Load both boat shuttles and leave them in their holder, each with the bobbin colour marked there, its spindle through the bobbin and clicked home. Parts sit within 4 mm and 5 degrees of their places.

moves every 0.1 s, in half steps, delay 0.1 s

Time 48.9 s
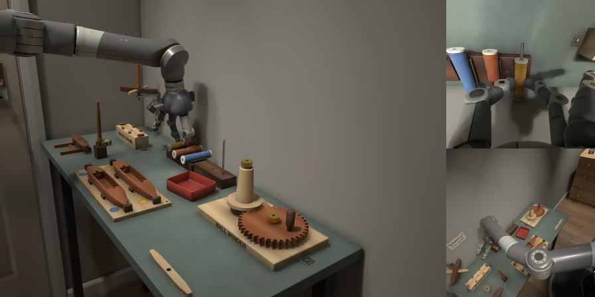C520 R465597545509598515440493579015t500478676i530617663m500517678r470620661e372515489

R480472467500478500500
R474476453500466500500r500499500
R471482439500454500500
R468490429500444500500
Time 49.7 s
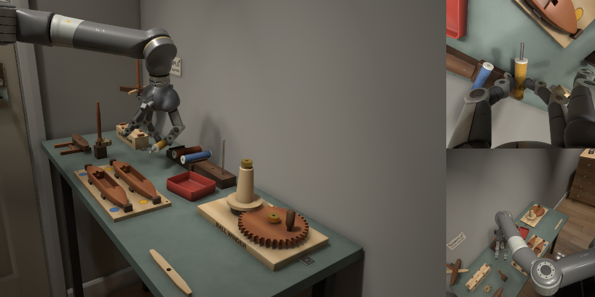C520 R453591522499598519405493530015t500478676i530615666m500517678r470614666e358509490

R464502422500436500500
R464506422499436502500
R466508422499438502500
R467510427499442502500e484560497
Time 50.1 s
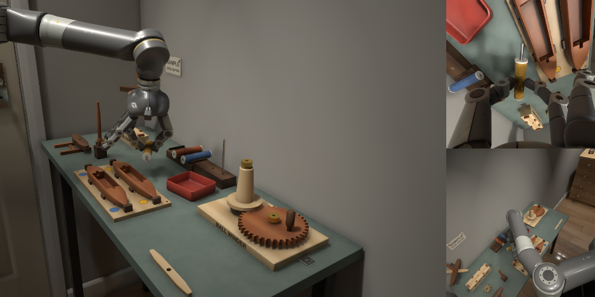C520 R444591502489598517403493476015t500478676i530615666m500517678r470614666e354510490

R470510436500448500500
R478512450500458500500
R486508467499472502500
R491504482499486502500
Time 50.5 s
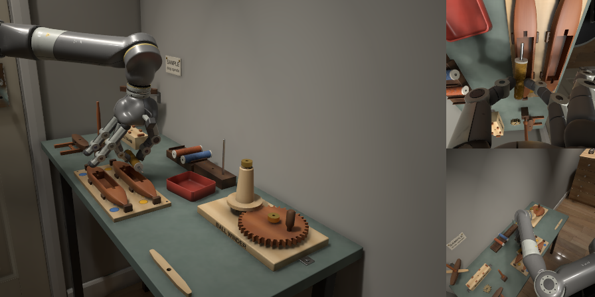C520 R438593491485598513417494445015t500478676i530614666m500517678r470614666e351519489

hold
hold
hold
hold
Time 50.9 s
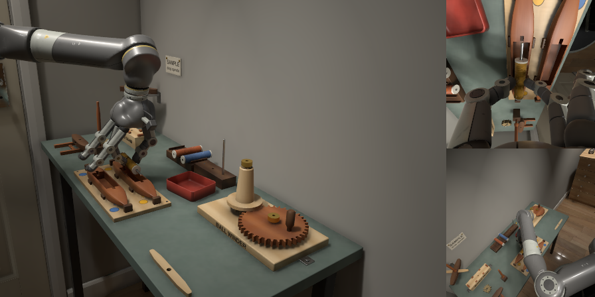C520 R437594488483598512420493440015t500478676i530614666m500517678r470614666e351519489

hold
hold
hold
R501506496507500505500
R502510494513500511500
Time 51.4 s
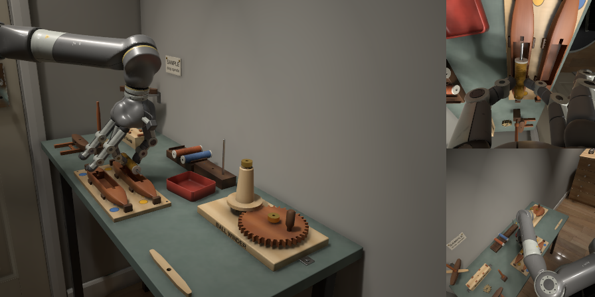C520 R437594488483598512420493440015t500478676i530614666m500517678r470614666e352519489

R504512495513500511500
R503514499508500507500
R501512498506500502500
R502508494502500501500
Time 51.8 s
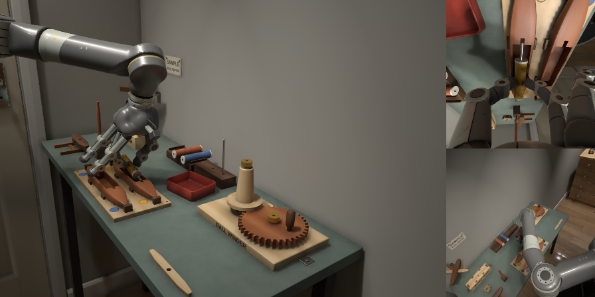C520 R438596488477595519421493440015t500478676i530614666m500517678r470614666e357517490

R505504491
R508502490
R508502490
R508500490
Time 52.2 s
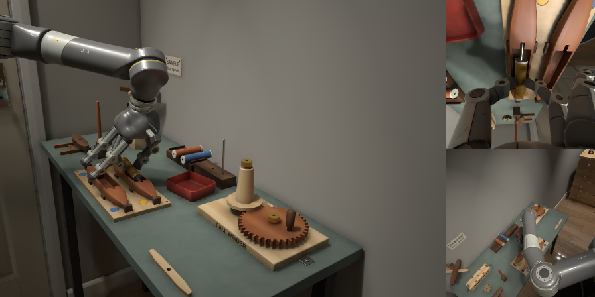C520 R439598486476595520421493440015t500478676i530614666m500517678r470614666e359517490

R508500490
R508502490
R505502493
R503502497
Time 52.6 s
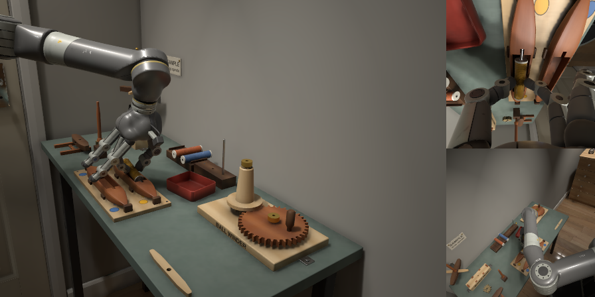C520 R440598484476595520421493440015t500478676i530614666m500517678r470614666e361518489

R501500498498500499500
hold
hold
hold
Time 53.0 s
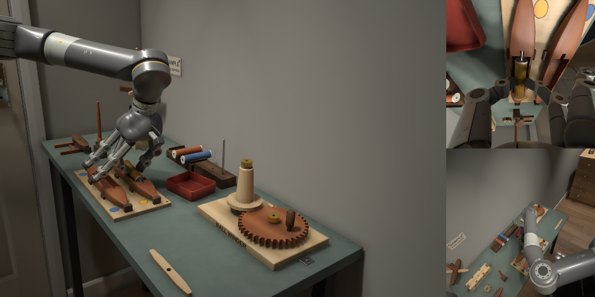C520 R441598484477595520421493440015t500478676i530614666m500517678r470614666e361518489

hold
R501500498
R503500497
hold
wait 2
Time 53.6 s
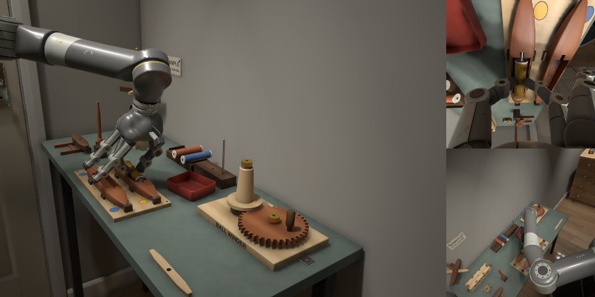C520 R441598483476595520421493440015t500478676i530614666m500517678r470614666e362518489

Rt500503499i500503498m500497499r500503498
Rt500499500i500501500m500499500r500501500
Rt500498500m500501500
Rt500497500m500503500
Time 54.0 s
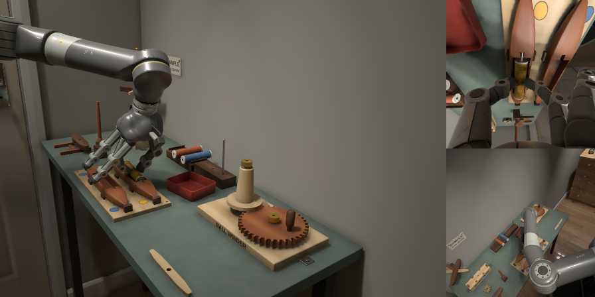C520 R441598483476595520421493440016t500478676i530615665m500517678r470615665e362518489

Rt500498500i500504497m500505500r500504497
Ri500507495r500507495
Ri500507494r500508494
Ri500505496r500505495
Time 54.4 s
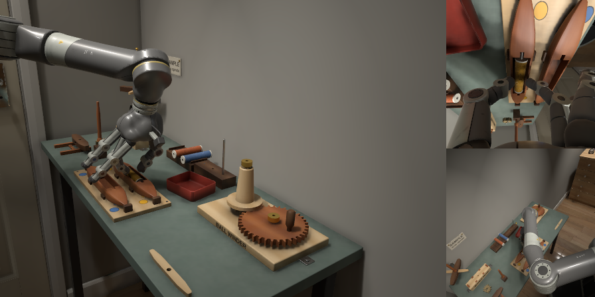C520 R441598483477595520421493440022t500476676i530619662m500521678r470618663e362518489

Ri500505496r500504496
hold
hold
hold
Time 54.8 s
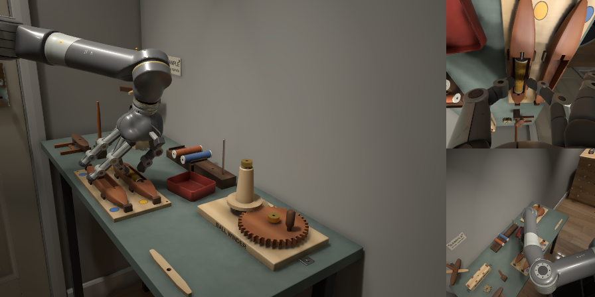C520 R441598483477595520421493440023t500476676i530623658m500522678r470624658e362518489

Ri500502498e506472502
Re509448503
Re509446503
Ri500503497e508446501
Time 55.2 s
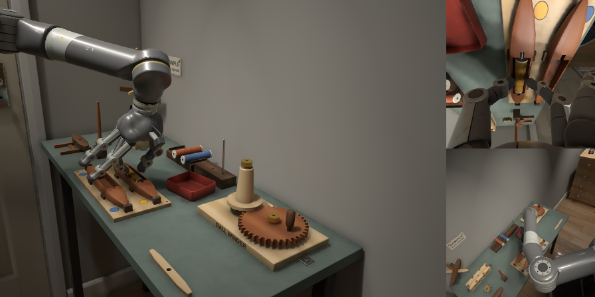C520 R441598483476595520421493440023t500476676i530623659m500522678r470624657e363512490

Re516442497
Re521434495
Re517438493
Re518442491
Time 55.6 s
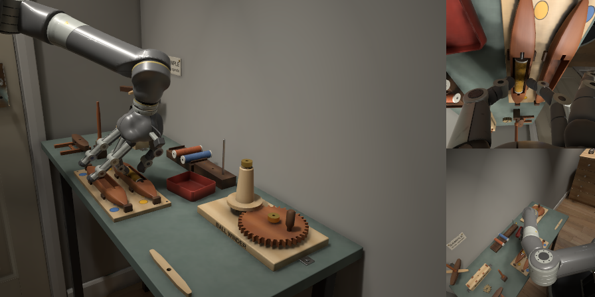C520 R441598483476595520421493440023t500476676i530622659m500522678r470624657e367497489

Re519444490
Re522444486
Re522444485
Re526444482
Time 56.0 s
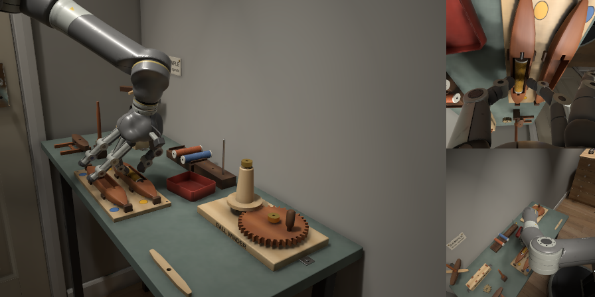C520 R441598483476595520421493440023t500476676i530622659m500522678r470624657e373484486

Re526446480
R500496500t500505500i500502498m500495500e521456482
R498490499501498498500e506472489
R497488501499488496500t500505500m500495500
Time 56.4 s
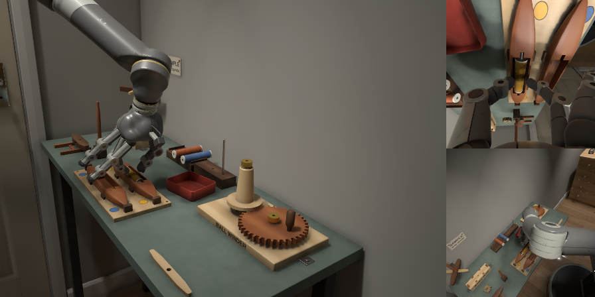C520 R441598483477595520421493439019t500478676i530622660m500520678r470624657e377475482

R499488504495468490500t500505500i500503497m500495500
R496492505492448487500t500505500m500495500
R496496505491438482500t500505500m500495500
R496500505492432480500t500505500m500495500e435536517
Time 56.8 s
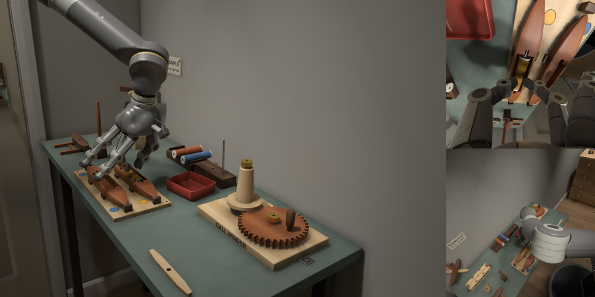C520 R440596484480597510441496419007t500483676i530621660m500514678r470624657e368478484

R494500506490428480500t500505500m500495500
R494500506490430480500t500505500m500495500
R494502504492436480500t500502499m500497499
R496506501495448485500t500510496i500501499m500485493r500496503
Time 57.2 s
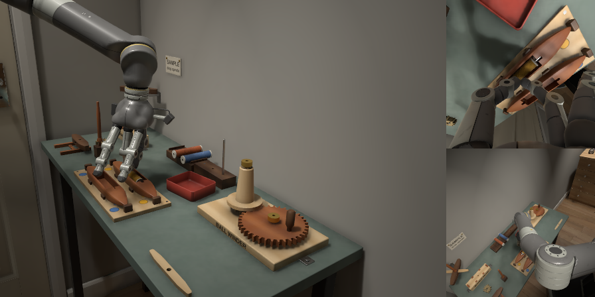C520 R440596485494600496491496401000t500488676i530621660m500509679r470624657e353485487

R496512501496470492500t500507497i500493506m500490495r500493506e465526502
R500516500497488497500t500503499m500496498r500492506e486524504
R500518500t500502499i500497502m500496499r500492506
R499520497i500501499r500493505
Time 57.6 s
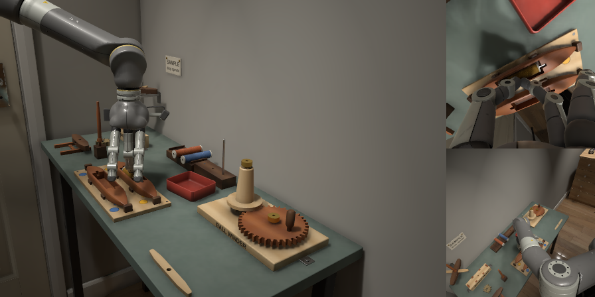C520 R439598485501600493511493401000t500490675i530614666m500508678r470618662e349489487

R499524497500502500500t500508497i500503497m500484493
R499526496t500517492i500504497m500471484r500495504
Rt500522488i500501499m500463477r500493505
Ri500499500r500492505
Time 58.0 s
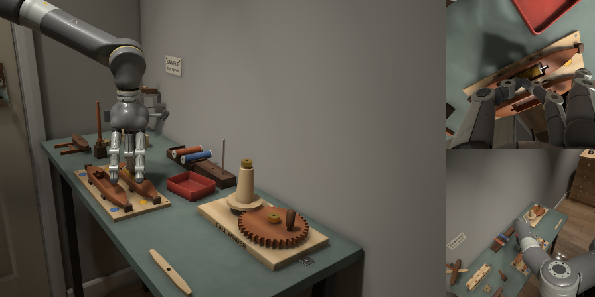C520 R440598485501600495511494401000t500491674i530611668m500508677r470611667e349489487

Ri500498501r500492505
Rt500521490r500493504
R498524495i500502498r500494503
R496526492
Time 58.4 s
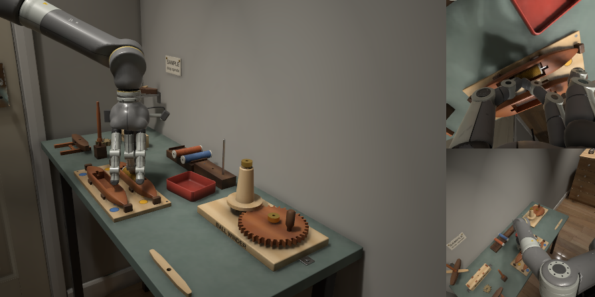C520 R440598485501600494511494401000t500492673i530604673m500508677r470601674e349489487

R495530490r500496501
R495536490r500496501
R494540487r500497501
R493544485
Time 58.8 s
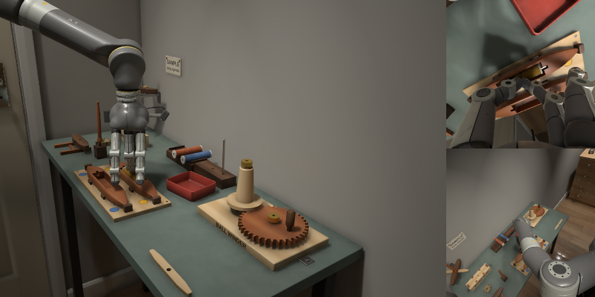C520 R440598485502600495511495401000t500492673i530602674m500508677r470596675e349489487

hold
hold
R492546487
Re514506503
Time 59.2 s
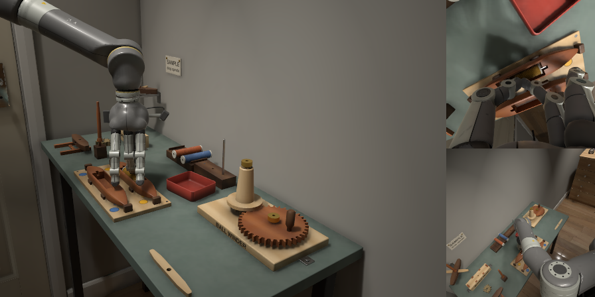C520 R440598485502600496511496401000t500492673i530602674m500508677r470594676e349489487

Re528486499
Rm500464479e530482498
Re530486498
Ri500503498e530486498
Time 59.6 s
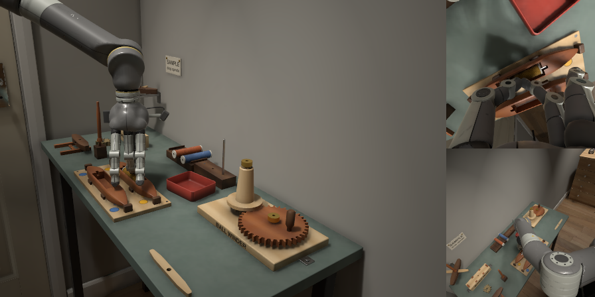C520 R440598485502600496511496401000t500492673i530602674m500508677r470594676e353480485

R493540489t500516493i500508495m500470484r500505498
R493534489t500502499i500515489m500489494r500515492
R494518492t500489502i500515489m500508500r500524485
R495498496t500486503i500518486m500513502r500520487
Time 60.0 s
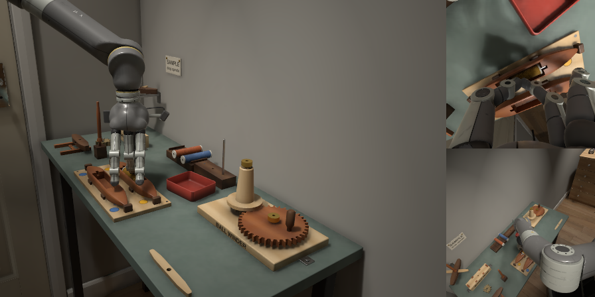C520 R439599484501600495511495401000t500490672i530610669m500509676r470608669e355477484

R506474502495502496500t500486504i500516487r500513491
R516456508495506490500t500488503i500512490r500508494
R528454510495510479500t500496501i500505496r500505496
R544462513492514468500m500501500
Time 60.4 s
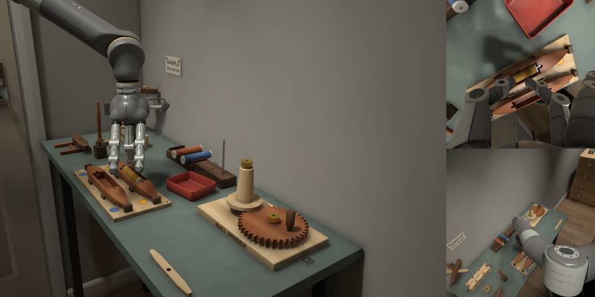C520 R442592485507599492507491401020t500477676i530624657m500520678r470623659e352475483

R553472517491518459500
R560480521489522454500t500501500r500501499
R565484521490522452500
R567486522490520450500
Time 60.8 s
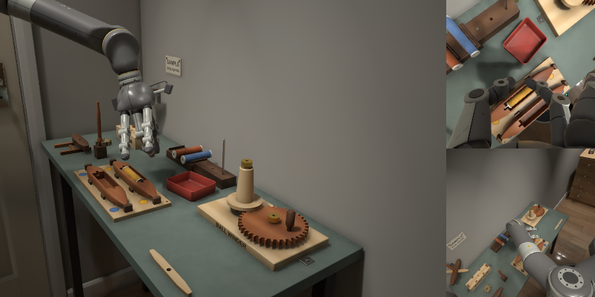C520 R455585489535592482489485402020t500477676i530625657m500520678r470624657e341485485

R567488522488520449500
R567492522488522449500
R567494522490522450500
R567496520490520450500
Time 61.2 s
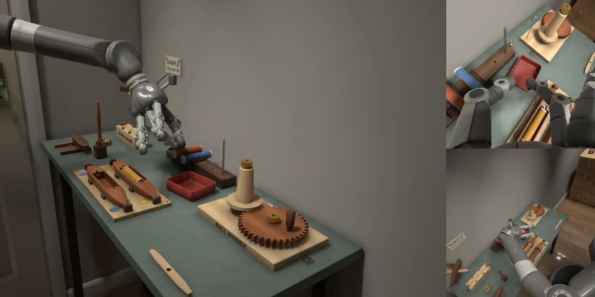C520 R470582493561572467468485407020t500477676i530625657m500520678r470625657e335510487

R567498520490520450500
R568502518490520452500
R562506516490518456500e572578489
R555508513491516461500e576542495
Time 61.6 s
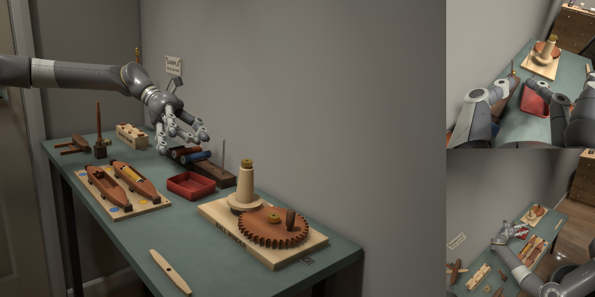C520 R486581498576540449447494415020t500477676i530625657m500520678r470625657e348539484

R540504512494510470500e562522499
R525504507496506482500e541514498
R512502502499502491500e520506498
hold
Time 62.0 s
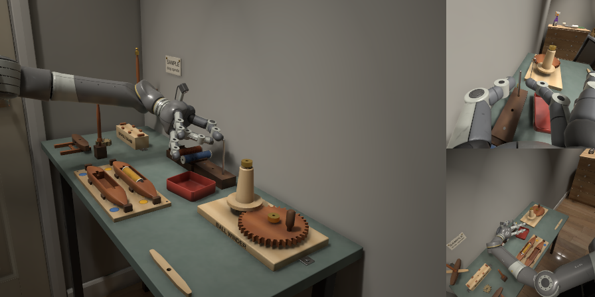C520 R493581499578526444442499419020t500477676i530625657m500520678r470625657e359542484

hold
R500500500
hold
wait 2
R505500498
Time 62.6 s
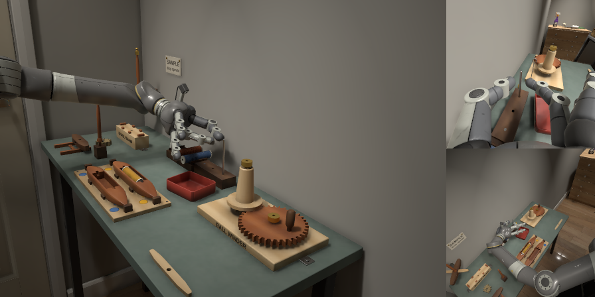C520 R493581499579526444442500419020t500477676i530625657m500520678r470625657e359542484

R511500493
R517500487
R521500482
R520500486501500498500
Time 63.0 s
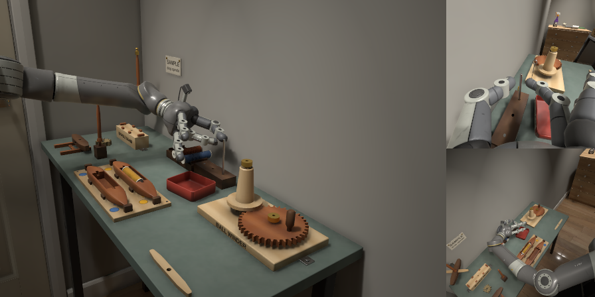C520 R496581498578526444442500419020t500477676i530625657m500520678r470625657e360542484

R513500492
hold
R501500498
hold
hold
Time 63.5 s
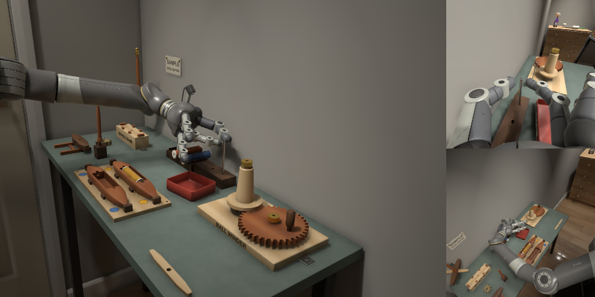C520 R498581496579526444442500419020t500477676i530625657m500520678r470625657e361543484

Rt500504500m500495500
Rt500505500
Rt500505500m500495500
Rt500505500m500494500
Rt500505500m500495500
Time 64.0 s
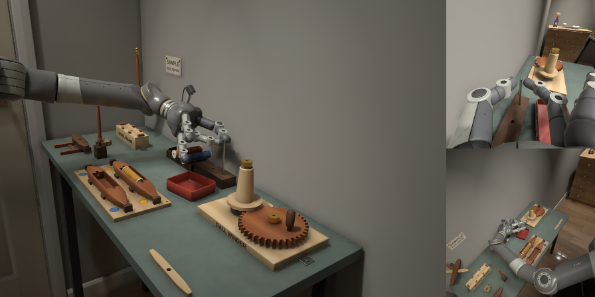C520 R498581496579526444442500419010t500482676i530625657m500515678r470625657e361543484

Rt500505500m500494500
Rt500505500m500494500
Rt500505500
Rt500501500m500497499
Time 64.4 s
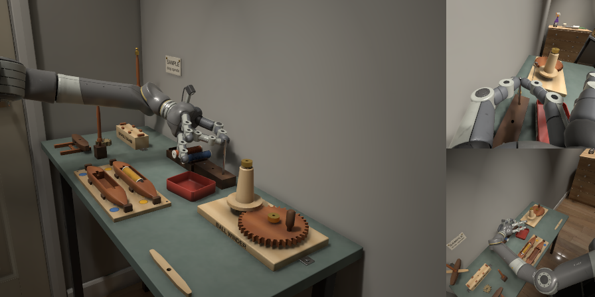C520 R498581496579526444442500419000t500487676i530625657m500509679r470625657e361543484

R500494500t500505498i500497502m500491496r500497502
R500484500t500510496i500493506m500485493r500493506
R500470500t500512495i500493506m500482492r500493506
R498460499500502500500i500492506m500484492r500492506
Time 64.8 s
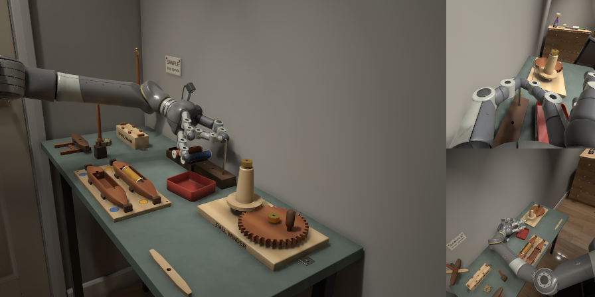C520 R498579496579526444442500419000t500490676i530620661m500505677r470620660e361542484

R496454501504504501500i500492506r500492506
R489454500512508502500i500492506r500492506
R478464501523518502500i500492505r500492505
R468476499531528502500i500492505r500492505
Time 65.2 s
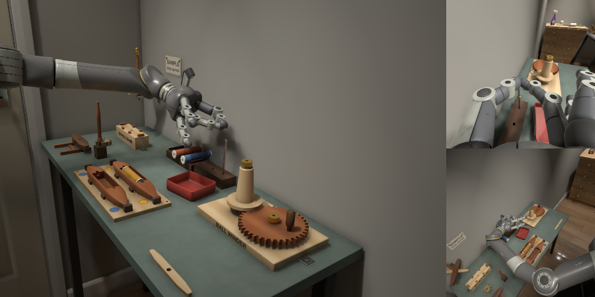C520 R495569496574532441436507423000t500489676i530609669m500507678r470609669e360533487

R462490499541534504500i500492505r500492505
R458500500547538504500t500505498i500492505m500490496r500492505
R454504498549540505500t500501499i500493504m500496499r500492504
R455510497549542507500i500500499m500497498r500499500
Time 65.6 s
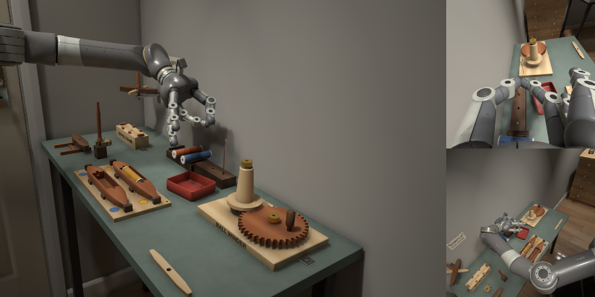C520 R487568496559551438420525445000t500489676i530601674m500507678r470601674e361522489

R455512497550542507500i500505497r500505497
R455514497550542507500i500508495r500508495
R453516496549540507500i500507496r500508496
R453518494549540507500t500502499i500505497r500506497
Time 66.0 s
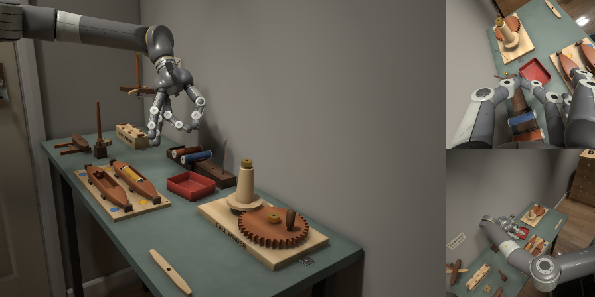C520 R476571495538576447408535484000t500488676i530605671m500508678r470605671e362507490

R453522494549540505500r500504498
R453522494549540505500i500502498
R453524496549540507500r500501499
R453524494549540507500r500501499
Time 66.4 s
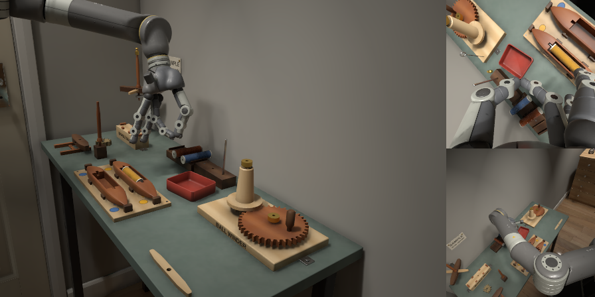C520 R465577495522593471408530526000t500488676i530609669m500508678r470610669e357494489

R454528492549538507500t500501499
R452532491549538507500i500501500m500497499
R451536493549538505500
R453538496547538504500t500502499e491456484
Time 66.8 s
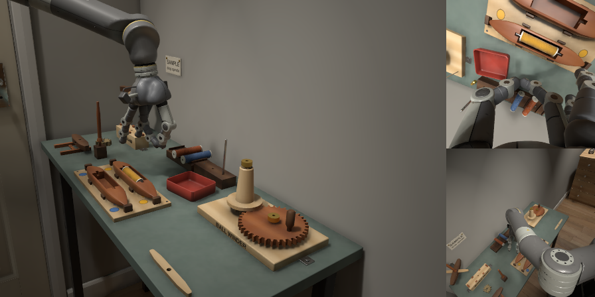C520 R454584494514599502421510560000t500487675i530610668m500508678r470610668e354481486

R458536494543534505500e496466488
R464532494537528504500e505474491
R474524495527520503500
R486516497516512502500
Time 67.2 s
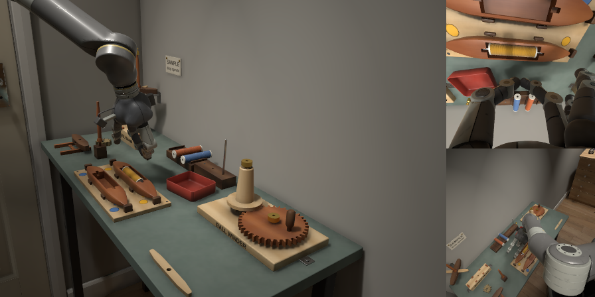C520 R446591494515595528438487577000t500488675i530610668m500508678r470611668e352473483

R494508500
hold
hold
hold
hold
